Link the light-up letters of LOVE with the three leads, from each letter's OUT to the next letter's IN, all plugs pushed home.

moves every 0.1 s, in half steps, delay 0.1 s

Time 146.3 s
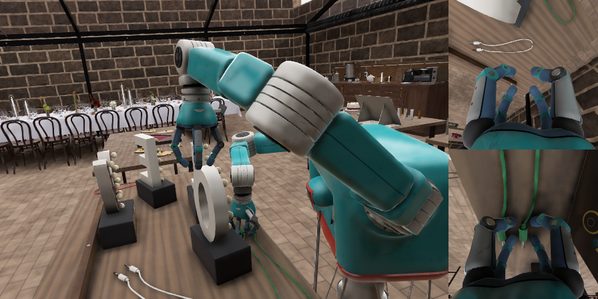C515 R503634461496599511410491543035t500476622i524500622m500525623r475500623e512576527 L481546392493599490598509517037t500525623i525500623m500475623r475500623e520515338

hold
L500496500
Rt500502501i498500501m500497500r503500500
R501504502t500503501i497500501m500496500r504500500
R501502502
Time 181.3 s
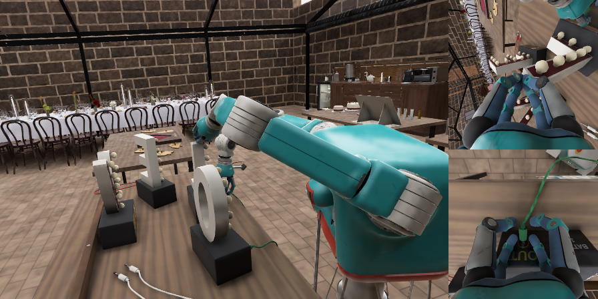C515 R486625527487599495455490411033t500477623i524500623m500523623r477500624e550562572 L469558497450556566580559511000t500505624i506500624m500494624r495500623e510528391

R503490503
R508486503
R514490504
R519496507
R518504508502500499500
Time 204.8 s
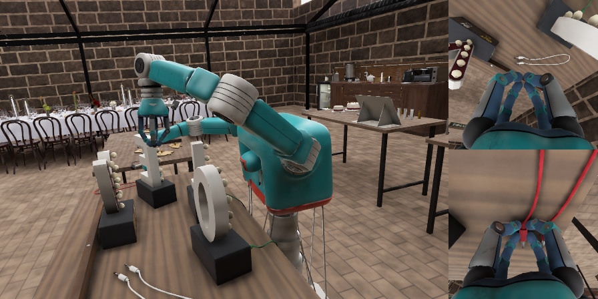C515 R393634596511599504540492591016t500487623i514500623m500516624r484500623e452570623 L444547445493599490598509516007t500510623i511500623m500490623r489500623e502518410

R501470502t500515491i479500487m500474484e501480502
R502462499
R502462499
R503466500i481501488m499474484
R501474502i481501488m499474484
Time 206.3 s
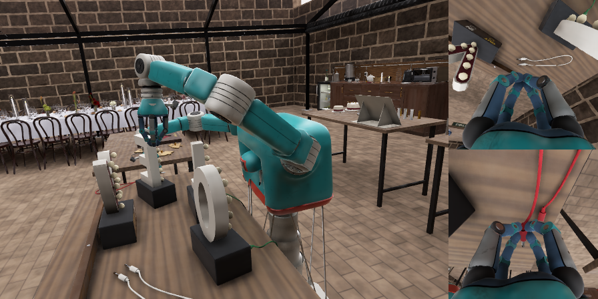C515 R395623596511599505530491595012t500489622i511500622m500514623r486500623e453564626 L442547450492599491598510515001t500507624i509500624m500492625r491500624e500518413

R538478507500436500500i481502488m498474483r525502484 L471502599517510517500t500493497i492500496m500509496r508500496e479498537
R539478509502434499500i481502488m498474483r525502484 L470502603524512522500i492500496
R541480507500434497500t499513492i481502488m498474483r525502484 L470502603528512526500i492500496m500508496
R538484504500434497500t499513492i482502489m498474484r525502484 L470504603532512528500t500494497
R538488499500434500500t499513492i482502488m497474483r525502484e524482524 L470502603536512530500
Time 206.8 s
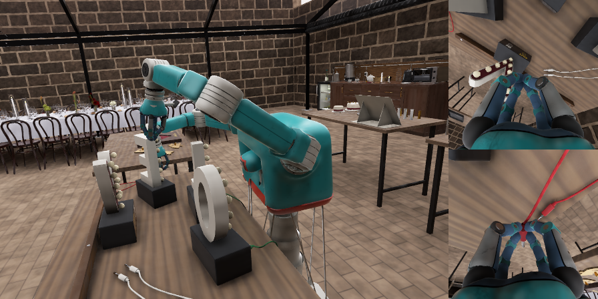C515 R404618598506599511472491596012t500489622i511500622m500514623r486500623e460560634 L432548477474596510597525507000t500506624i508500624m500494625r492500624e494519422

R539490490500434500500t499513492i482502488m497474483r525502484 L468502601536512530500
R537492479502434499500t499513492i482502488m497474483r525502484 L470504603538514528500e479524510
R534496468502434499500t499513492i482502489m497474483r525502484 L470504603536514527500
R532498464500434500500t499513492i482502489m497474483r525502484 L468504601534512524500
R533498461500434500500t499513492i482502489m497474483r525502484 L468502604532512522500i493500496r507500496
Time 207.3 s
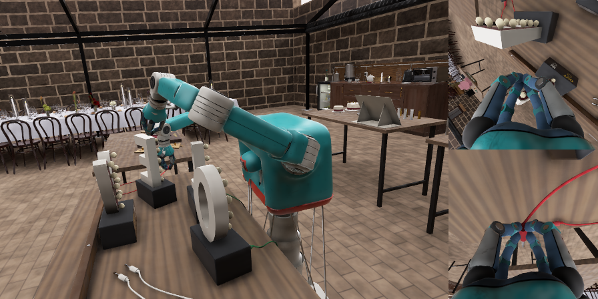C515 R415616593497599514417490555012t500489622i511500622m500514623r486500623e465557639 L421550509453575547587549509000t500506624i508500624m500494624r492500624e486527428

R533496461503434500500t499513492i482502489m497474483r525502484 L468504604526512518500
R533496461503436500500t499513492i482503489m497474483r525502484 L469504598519510513500
R533498461500434500500t499513492i482503489m497474483r525502484 L473506582513508510500
R533498461500434500500t499513493i482503490m497474483r525502484 L481510561508506506500
R534498463501434502500t499513493i483503490m497474483r525503484e500496500 L492520533t500495497r506500497
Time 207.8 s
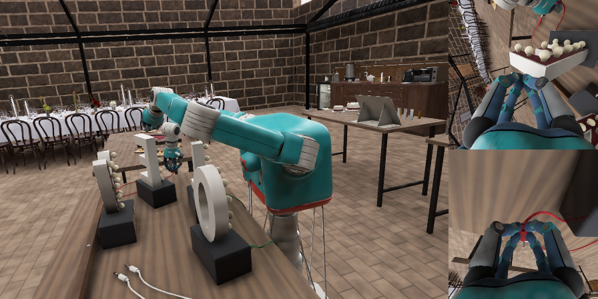C515 R422616584489599512401489501012t500489622i511500622m500514623r486500623e465557639 L413551533450559563581558511000t500506624i508500624m500494624r492500624e479534441

R533500461500434503500t499513493i483503490m497474483r525503484e499494496 L498530513
R533504461500434503500t499513492i482503489m496474483r525503484 L501530504e496512498
R532508464498434501500t499513492i482503489m496474483r526503483 L503526500t500495497e498508494
R531510465498434501500t499513492i483503489m496474482r526503483 L503518500e497504497
R532516464500434503500t499513492i483503489m496474482r526503483 L503520500i494500497e497508497
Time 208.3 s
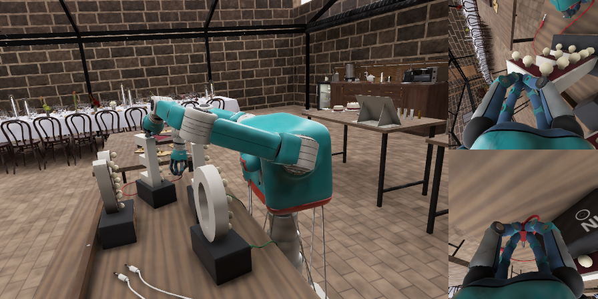C515 R431618573482598503419487442012t500489622i511500622m500514623r486500623e465556639 L411558538450557565580559511000t500506624i508500624m500494624r492500624e477537444

R531518465500434503500t499513492i483503489m496474483r525503483 L503528500t500492495i490500494m500511493r509500495e497510497
R528520468500434500500t499513492i483503490m496474483r525503484 L503534500499502496500t500486491i481500487m500520486r517500488
R522520468500438500500t499513492i483503490m496474483r525503484 L504534502t500481487i474500481m500527480r523500482
R518518469498444501500t499513492i483503490m496474483r525503483
R513514475499456498500t499513492i483503490m496474483r526503483 Lr523500483
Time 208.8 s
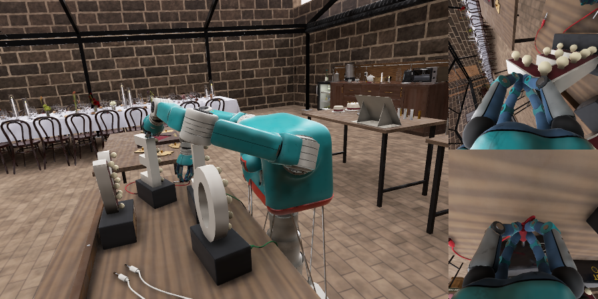C515 R438623563482598492469486406012t500489622i511500622m500514623r486500623e463560637 L411558538449555566579560511000t500505623i507500623m500494624r495500623e477538443

R508508485499468498500t499513492i483503490m496474483r526503483 Lt500481488
R503504492500484500500t499512493i484503491m496474483r525503484
Rt499512493i484503491m496474483r525503484
R500498500500500500500t499512493i484503491m496474483r525503484
R498496501t499512493i484503491m496474483r526503484
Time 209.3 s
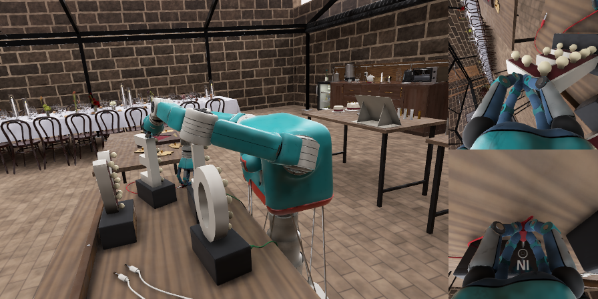C515 R441626559485598487493486401012t500489622i511500622m500514623r486500623e461562636 L411558538449556566579560510000t500505623i506500623m500494624r495500623e477538443

Rt499512493i484503491m496474483r526503484
Rt499512493i484504491m496474483r525503484
Rt499512493i484504491m496474483r525503484
R498498501t499512493i484504491m495474483r525503484
Rt499512493i484504491m495474483r525503483
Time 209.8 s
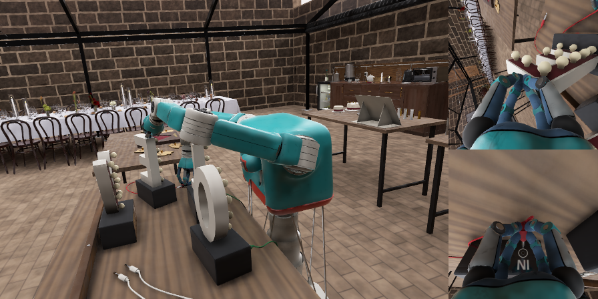C515 R441626559485598487493486401012t500489622i511500622m500514623r486500623e461562636 L411558538449556566579560510000t500505623i506500623m500494624r495500623e477538443

R498498501t499512493i484504491m495474483r525503483
Rt499512493i484504491m495474483r525503483
Rt499512493i484504491m495474482r525503483
Rt499512493i484504491m495474482r525504483
Rt499512493i485504491m495474482r525504483
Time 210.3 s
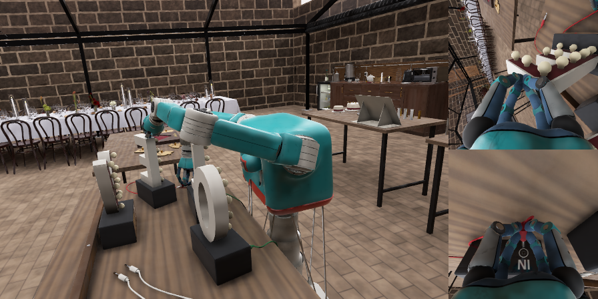C515 R440626559485598487493486401012t500489622i511500622m500514623r486500623e461562636 L411558538449556566579560510000t500505623i506500623m500494624r495500623e477538443

Rt499512493i485504491m495474482r525504483
Rt499512493i485504491m495474482r525504483
Rt499512493i485504491m495474482r525504483
Rt499512493i485504491m495474482r526504483
R496498495t499512493i485504491m495474482r526504483
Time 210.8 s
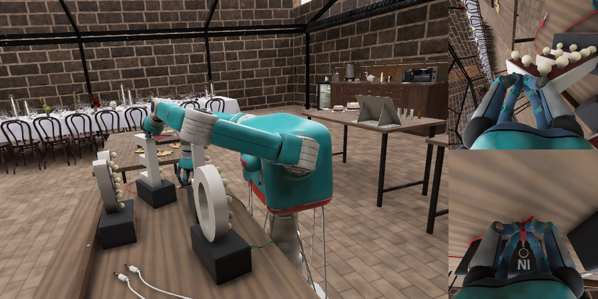C515 R440626559485598487493486401012t500489622i511500622m500514623r486500623e461562636 L411558538449556566579560510000t500505623i506500623m500494624r495500623e477538443

R487496488502500499500t499512494i485504492m495474483r526504483
R480496483t499511494i485504492m495474483r526504483
R481496484t499512493i485504492m495474482r526504483
R487498490t499512493i485504492m495474482r526504483
R489498491t499512493i485504492m495474482r526504483
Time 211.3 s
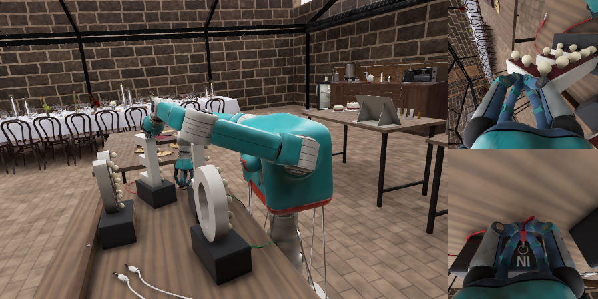C515 R437625556485598488493487401012t500489622i512500622m500514623r486500623e458563632 L411558538449556566579560510000t500505624i506500623m500494624r495500623e477538443

R489498491t499512493i485504491m495474482r526504482
R489498494t499511493i485504491m495474482r526504482
R492498494t499511493i486505492m495474482r526504483
Rt498511493i486505492m494474482r526504483
Rt498511494i486505492m494474482r526504483
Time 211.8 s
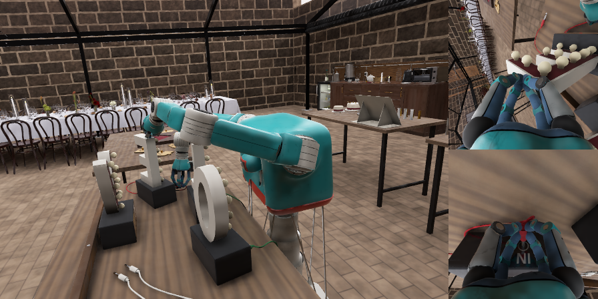C515 R435626554485598488493487401012t500489622i511500622m500514623r486500623e457563630 L411558538449556566579560510000t500505623i506500623m500494624r495500623e477538443

Rt498511494i486505492m494474482r526504483
Rt498511494i486505492m494474482r526504483
R503498503t498511493i486505492m494474482r526504482
R511498509t498511494i486505492m494474482r526504482
R519498516t498511494i486505492m494474482r526504482
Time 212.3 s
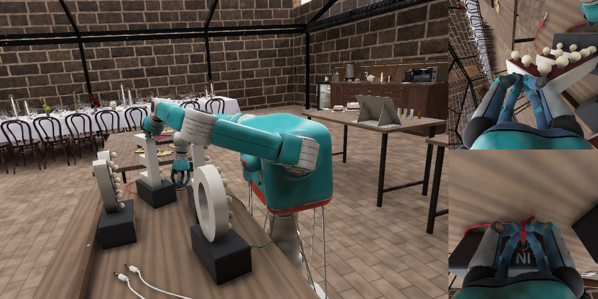C515 R435626554485598488493487401012t500489622i511500622m500514623r486500623e457563630 L411558538449556566579560510000t500505623i506500623m500494624r495500623e477538443

R523500517t498511494i486505492m494473482r526504482
R517500514t498511494i487505492m494473482r526504482
Rt498511494i487505493m494473482r526504483
Rt498511494i487505493m494473482r526504483
Rt498511494i487505493m494473482r526504482
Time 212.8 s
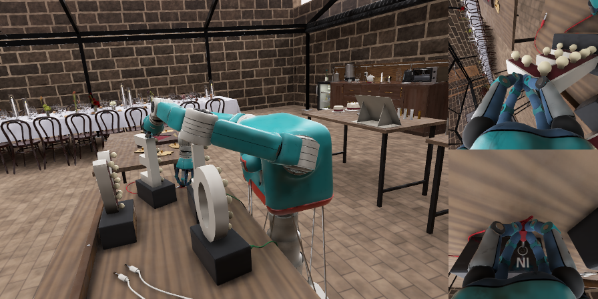C515 R439626557485598488493486401012t500489622i512500622m500514623r486500623e459562634 L411558538449556566579560510000t500505623i506500623m500494624r495500623e477538443

Rt498511494i487505493m494473482r526504482
Rt498511494i487505493m494473482r526505482
Rt498511494i487505493m494473482r526505482
Rt498511494i487505493m494473482r526505482
Rt498511494i487505493m494473482r526505482
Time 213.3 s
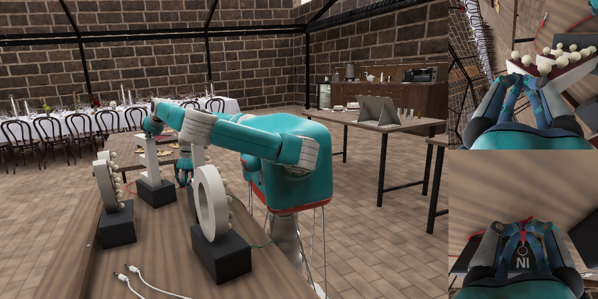C515 R439626557485598488493487401012t500489622i512500622m500514623r486500623e459562634 L411558538449556566579560510000t500505624i506500623m500494624r495500623e477538443

Rt498511494i487505493m494473482r526505482
R497498500t498511494i487505493m494473482r526505482
R490496495502500499500t498511494i487505493m494473482r526505482
R486496493t498510494i488505493m494473482r526505482
R488498492t498510494i488506493m494473482r526505482
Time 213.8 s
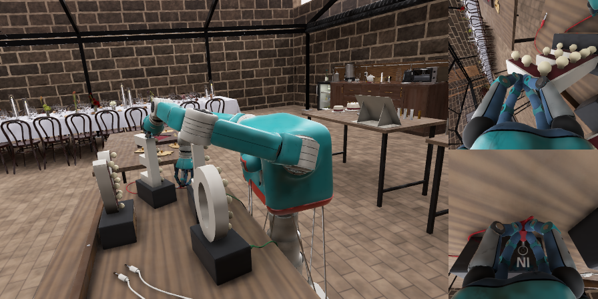C515 R438625557486598488493487401012t500489622i512500622m500514623r486500623e459562633 L411558538449556566579560510000t500505623i506500623m500494624r495500623e477538443

R491498492t498510494i488506493m493473482r526505482
R492498494t498510495i488506494m493473482r526505482
R492498494t498510495i488506494m493473482r526505482
R492498494t498510495i488506494m493473482r526505482
R492498494t498510495i488506494m493473482r526505482
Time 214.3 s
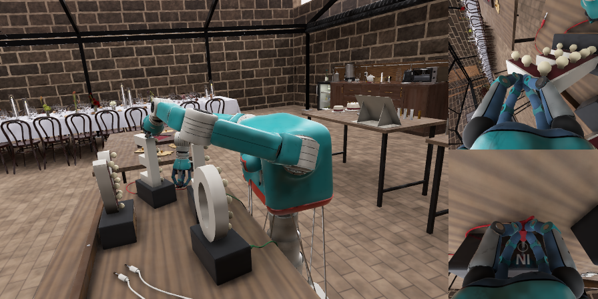C515 R435625555486598488493487401012t500488622i512500622m500514623r486500623e457563631 L411558538449556566579560510000t500505624i506500623m500494624r495500623e477538443

Rt498510494i488506494m493473482r526505482
Rt498510494i488506494m493473482r526505482
Rt498510495i488506494m493473482r526505482
Rt498510495i488506494m493473482r526505482
Rt498510495i488506494m493473482r526505482
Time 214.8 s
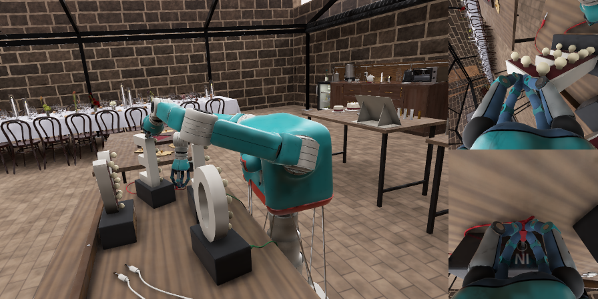C515 R434626554486598489492488401012t500489622i512500622m500514623r486500623e456563630 L411558538449555566579560510000t500505624i506500623m500494624r495500623e477538443

Rt498510495i488506494m493473482r526505482
Rt498510494i488506494m493473482r526505482
Rt498510494i488506494m493473482r526505482
R503500503t498510494i488506494m493473482r526505482
R511500509t498510495i488506494m493473482r526505482
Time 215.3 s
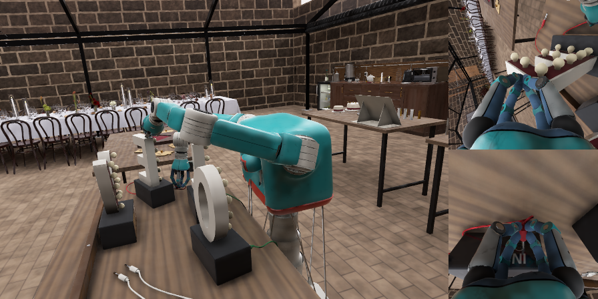C515 R434625554486598488493487401012t500489622i512500622m500514623r486500623e456563630 L411558538449555566579560510000t500505624i506500623m500494624r495500623e477538443

R516498515t498510495i488506494m493473482r526505482
R516498515t498510495i488506494m493473482r526505482
R513498512t498510494i488506493m493473481r526505481
R508498506t498510494i488506494m493473482r526505482
Rt498510494i488506494m493473482r526505482
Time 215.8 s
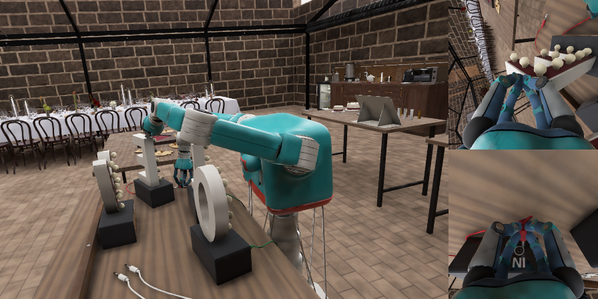C515 R437626557486598488493487401012t500488623i512500622m500514623r486500623e459563633 L411558538449555566579560510000t500505624i506500623m500494624r495500623e477538443

Rt498510495i488506494m493473482r526506482
Rt498510495i488507494m493473482r526506482
Rt498510495i488507494m493473482r526506482
Rt498510495i488507494m493473482r526506482
Rt498510494i488507494m493473482r526506482
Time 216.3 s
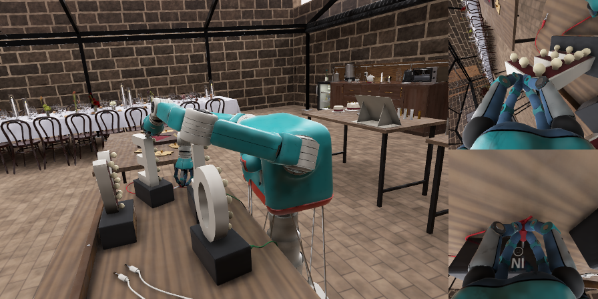C515 R438626557486598488493487401012t500488623i512500622m500514623r486500623e459562634 L411558538449555566579560510000t500505624i506500623m500494624r495500623e477538443

Rt498510494i488507494m493473482r526506482
Rt498510494i488507493m493473482r526506481
R497498503502500499500t498510495i488507494m493473482r526506482
R488498508503498497500t498510495i488507494m493473482r526506482
R482496510502498496500t498510495i488507494m493473482r526506482
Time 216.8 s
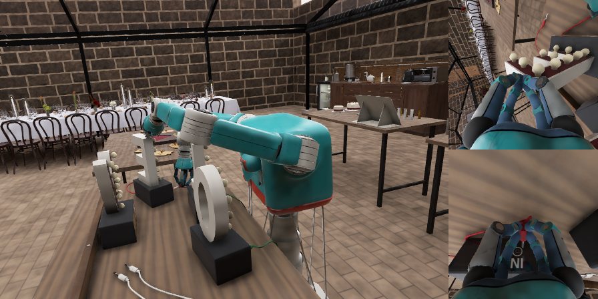C515 R438626558486598489493488401012t500489622i512500622m500514623r486500623e459562634 L411558539449555566579560510000t500505624i506500623m500494624r495500622e477538443

R488496508t498510494i488507493m493474482r526506481
R494498502t498510494i488507493m493474482r526506481
Rt498510494i488507493m493474482r526506481 L503532497498498494500
Rt498510495i489507494m493474482r526506482
Rt498510495i489507494m493474482r526506482
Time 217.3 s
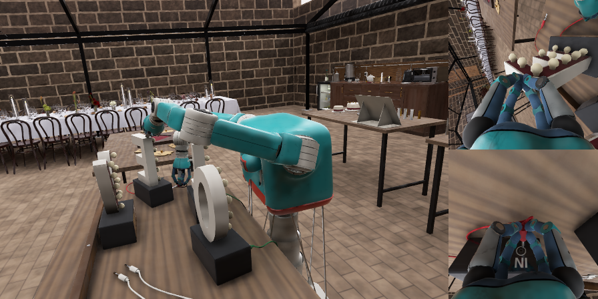C515 R435625559488599489493488401012t500489622i512500622m500514623r486500623e459562634 L411558539449555566579560510000t500506624i506500623m500494624r496500622e477538443

Rt498510495i489507494m493474482r526506482
Rt498510494i489507494m493474482r526506481
R502498499t498510494i489507494m493474482r526506481
Rt498510494i489507494m493474482r526506481
Rt498510495i488507494m493474482r526506482
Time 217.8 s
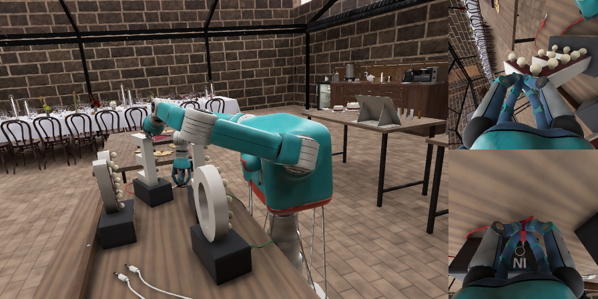C515 R435625559488599489493488401012t500489622i512500622m500514623r486500623e459562634 L411559539449555566579560510000t500506624i506500623m500494624r497500622e477538443

Rt498510495i488507494m493474482r526506482
Rt498510495i488507494m493474482r526506482
Rt498510494i488507493m493474482r526506481
Rt498510494i488507493m493474482r526506481 L502530496
Rt498510494i488507494m493474482r526506482
Rt498510495i489507494m493474482r526506482
Rt498510495i489507494m493474482r526506482
Rt498510495i488507494m493474482r526506482
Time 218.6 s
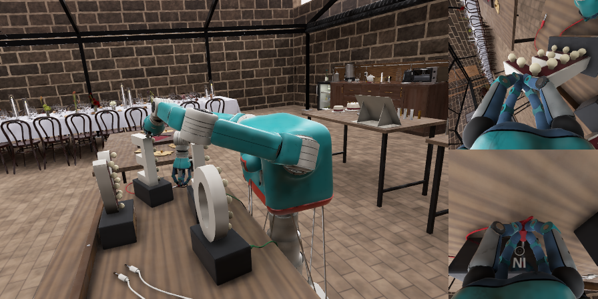C515 R435625559488599489493489401012t500489622i512500622m500514623r486500623e459562634 L412559539449556566579560510000t500506624i506500623m500494624r497500622e477537443

R493500501t498510494i488507494m493474482r526506482
R483500502501498502500t498510494i488507494m493474482r526506482
R482500500t498510494i488507494m493474482r526506482e496494495
R485498497t498510495i488507494m493474483r526506482
R489498494t498510495i488507494m493474482r526506482
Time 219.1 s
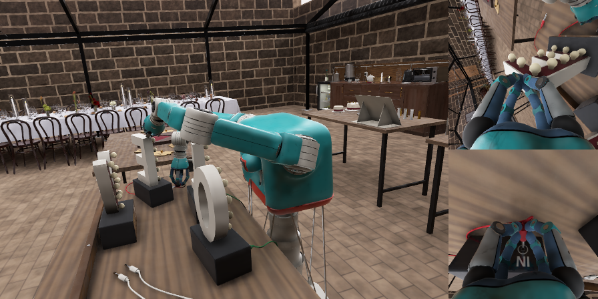C515 R432625559487599490494489401012t500489622i512500622m500514623r486500623e459562633 L412559538449556566579560510000t500506624i506500623m500494624r497500622e477537443

R491500492t498510495i488507494m493474482r526506482
R491498492t498510494i488507493m493474482r526506481
R489498494t498510494i488507493m493474482r526506481
R492498494t498510494i488507493m493474482r526506481
Rt498510494i489507494m493474482r526506482
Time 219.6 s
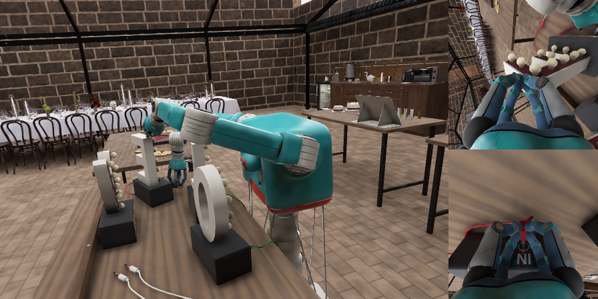C515 R430626557488599490494489401012t500489622i512500622m500514623r486500623e457562631 L412559538449556566579560510000t500506624i506500623m500494624r497500622e477537443

Rt498510495i489507494m493474482r526506482
Rt498509495i489507494m493474482r526506482
Rt498509495i489507494m493474482r526506482
Rt498510495i489507494m493474482r526506482
Rt498510495i489507494m493474482r526506482
R497498503t498510495i489507494m493474482r526506482
Rt498510494i489507494m493474482r526506482
Rt498510494i489507494m493474482r526506482
Rt498510494i489507494m493473482r526506482
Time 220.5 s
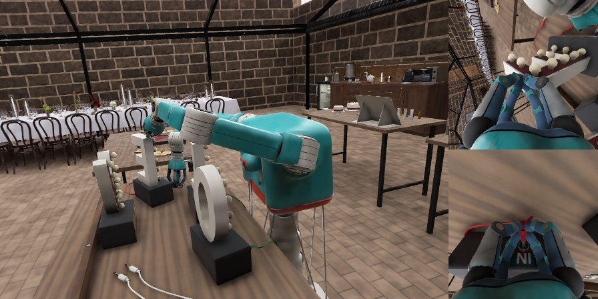C515 R430625557487599490494489401012t500489622i512500622m500514623r486500623e457562631 L412559538449556566579560510000t500506624i506500623m500494624r497500622e477537443

Rt498509495i489507494m493473482r526506482
R497500500t498509495i489507494m493473482r526506482
R496498498t498509495i489507494m493473482r526506482
R493498495t498510495i489507494m493473482r526506482
R493496495t498510495i489507494m493473482r526507482
R495496494t498510495i489507494m493473482r526507482
R495498494t498510495i489507494m493473482r526507482
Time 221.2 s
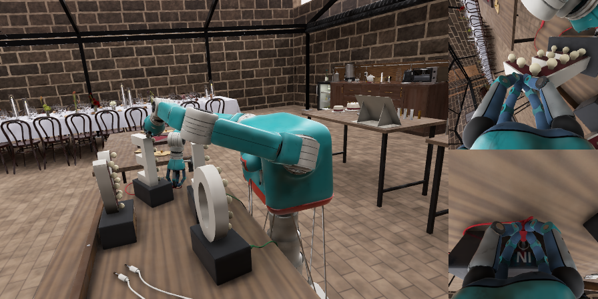C515 R429625556488599490494489401012t500489622i512500622m500514623r486500623e456562630 L412559538449556566579560510000t500506624i506500623m500494624r497500622e477537443

R492500494t498509495i489507494m493473482r526507482
R492502494t498510494i489507494m493473482r526507482
R492502494t498510494i489507494m493473482r526507482
R492500497t498510494i489507494m493473482r526507482
R494498500t498509495i489507494m493473482r526507482
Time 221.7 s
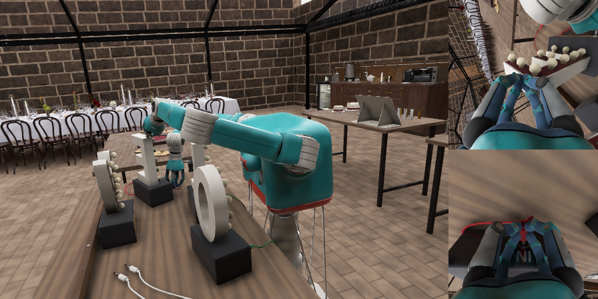C515 R427626555487599490494489401012t500489622i512500622m500514623r486500623e455563629 L412559538449556565579560510000t500506624i506500623m500494624r497500622e477537443

R496496498t498509495i489507494m493473482r526507482
Rt498509495i489507494m493473482r526507482
Rt498509495i489507494m493473482r526507482
Rt498509495i489507494m493473482r526507482
Rt498509495i489507494m493473482r526507482
Rt498509495i489507494m493473482r526507482
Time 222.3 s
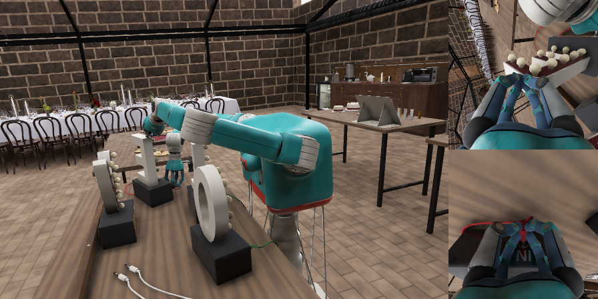C515 R427626555488599490494489401012t500489622i512500622m500514623r486500623e455563628 L412559538449556565579560510000t500506624i506500623m500494624r497500622e477537443

Rt499507496i492503496m496480488r519504488
Rt500502499i498501499m498494497r506502497
Rt500499500i501500500m500501500r499500500
Rt500498500i502500500m500502500r498500500
Rt500497500i503500500m500503500r497500500
Rt500495500i504500500m500504500r496500500
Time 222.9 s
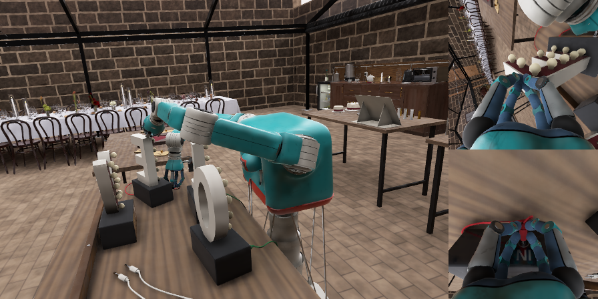C515 R427625555487599490494489401017t500486623i514500622m500517624r484500623e455563628 L412559538449556565579560510000t500506624i506500623m500494624r497500622e477537443

R500500500t500491500i509500500m500508499r491500500
Rr494500500
Ri506500501m500504500
hold
hold
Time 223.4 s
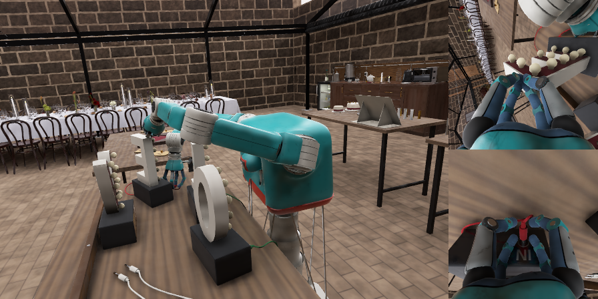C515 R427625555487599490494489401033t500477623i522500623m500524623r477500623e455563628 L412559538449556565579560510000t500506624i506500623m500494624r497500622e477537443

hold
hold
hold
hold
R498496501
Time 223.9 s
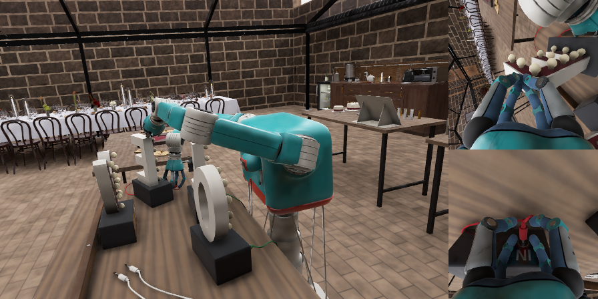C515 R427626555487599490494489401033t500477623i523500623m500524623r477500623e455563628 L412559538449556565579560510000t500506624i506500623m500494624r497500622e477537443

R500492500
R504488505
R508488509
R515492514
R517500514502500496500
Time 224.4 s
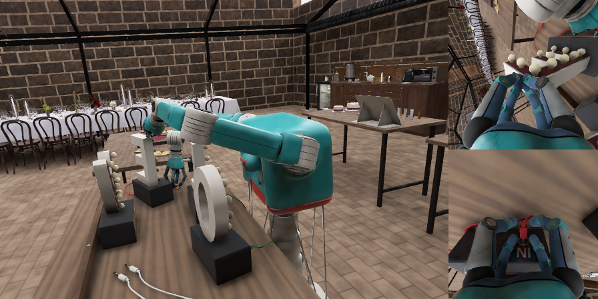C515 R429623556487599490494489401033t500477623i523500623m500524623r477500623e456562630 L412559538449556565579560510000t500506624i506500623m500494624r497500622e477537443

R512510511503502495500
R505516506503502495500
R503514503503502497500
R500508500502502499500
hold
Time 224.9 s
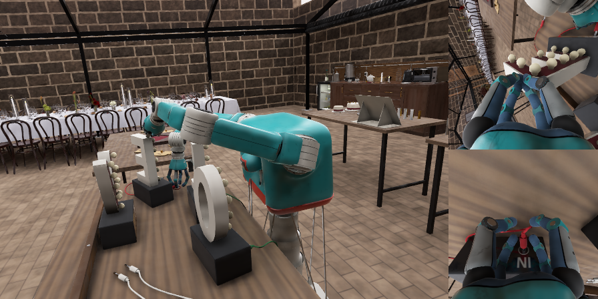C515 R431626558490599493492492401033t500477623i523500623m500524623r477500623e457563631 L412559538449556565579560510000t500506624i506500623m500494624r497500622e477537443

hold
hold
R500502500
R500504500
hold
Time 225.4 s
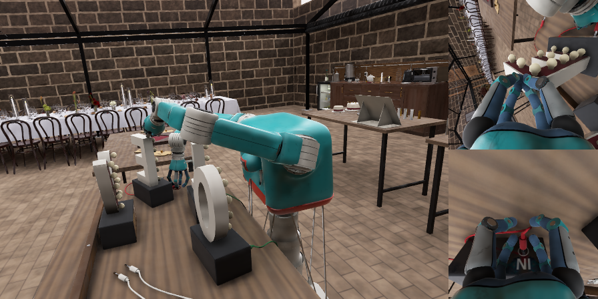C515 R431627558490599492492492401033t500477623i523500623m500524623r477500623e457563631 L412559538449556565579560510000t500506624i506500623m500494624r497500622e477537443

R500500500
hold
hold
Rm500491500r509500500
Rm500488501r512500501
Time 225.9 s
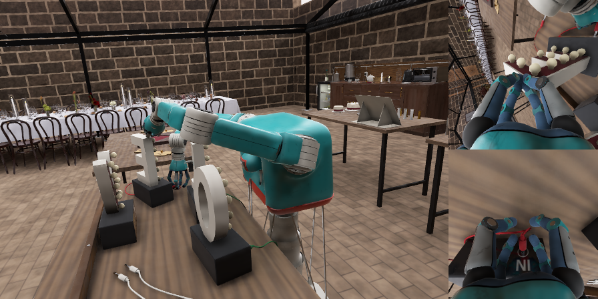C515 R432627558490599492492492401033t500477623i523500623m500524623r477500623e457563631 L412559538449556565579560510000t500506624i506500623m500494624r497500622e477537443

Rm500487500r512500500
hold
hold
Rr505500499
Rm500494497r507500498
Rm500492496r509500497
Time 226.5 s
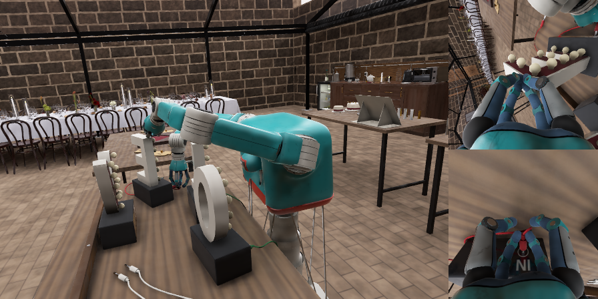C515 R432627558490599492492492401022t500477623i523500623m500512624r488500624e457563631 L412559538449556565579560510000t500506624i506500623m500494624r497500622e477537443

Rm500491495r510500495
Rm500490494r511500494
Rm500489494r511500493
Rm500488493r511500492
hold
R496498498
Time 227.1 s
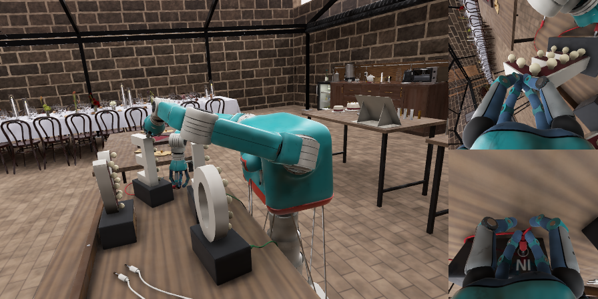C515 R432627558490599492492492401020t500477623i523500623m500510623r490500623e457563630 L412559538449556565579560510000t500506624i506500623m500494624r497500622e477537443

R493496495
R492496494m500500501r500500501
R491496492m500501502r499500502
R488496489m500501503r499500503
R488496489
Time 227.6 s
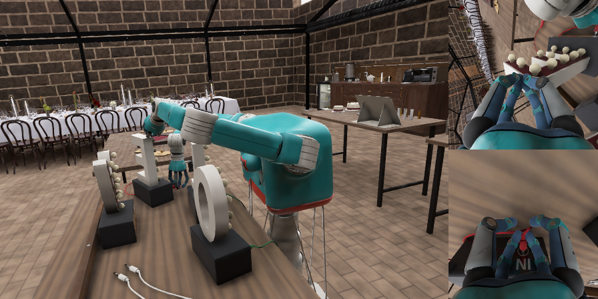C515 R431627557491599493492492401020t500477623i523500623m500511624r489500623e456563629 L412559538449556565579560510000t500506624i506500623m500494624r497500622e477537443

R487496490m500499501r501500502
R485496492m500499499r501500500
R482496492
R481498490
R484498487
